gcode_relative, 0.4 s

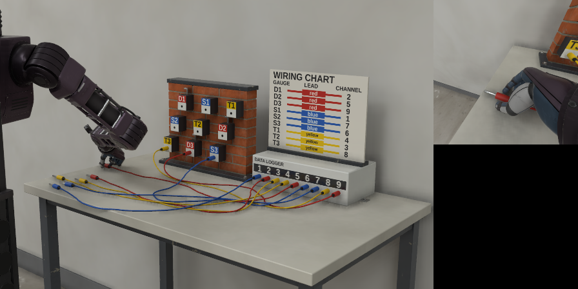R 577 -19 12, 21 53 -82, 93 -37 0, 12, tips 13 22 104, 13 56 105, 5 37 62, -8 34 55, -19 34 49. Base. Camera -1294 -1158 561, 91 35 -22, 36 -93 0

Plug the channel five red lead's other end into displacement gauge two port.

G91 G1 X0.0 Y0.0 Z0.0 A0.0 B0.0 C0.0 S4.4
M100 (thumb) -1.3 4.6 -0.3
M100 (index) 1.2 -6.6 0.1
M100 (little) 0.8 -1.0 1.2
